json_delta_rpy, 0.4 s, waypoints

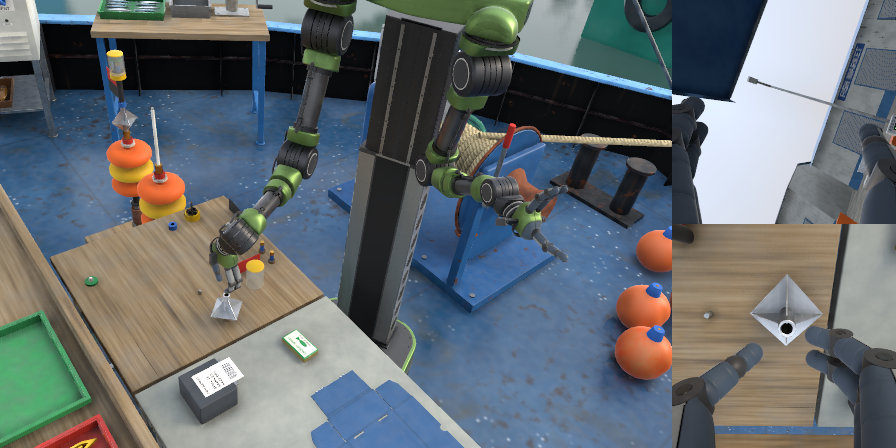R 540 -262 960, 0 -1 -100, 34 94 -1, 36, tips 0 -27 145, 12 26 147, -12 26 147. L 402 527 1430, 59 55 58, 43 40 -81, 126, tips 0 75 145, 12 -74 147, -12 -74 147. Base. Camera 1542 433 2178, -73 -27 -63, -42 90 10

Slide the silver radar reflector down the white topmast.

{"right": {"position": {"x": 0.4, "y": -3.2, "z": -1.1}, "rotation": {"roll": 0.2, "pitch": -0.2, "yaw": -0.6}, "thumb": {"thumb_x": 0.0, "thumb_y": -1.2, "thumb_z": 0.1}, "index": {"index_x": 0.0, "index_y": 0.3, "index_z": 0.7}, "middle": {"middle_x": 0.0, "middle_y": 0.3, "middle_z": 0.1}}, "left": {"position": {"x": 0.7, "y": -4.9, "z": 1.6}, "rotation": {"roll": -0.3, "pitch": 0.4, "yaw": -0.3}}, "base": {"forward": -0.1, "left": -1.3, "turn_left": 0.0}}
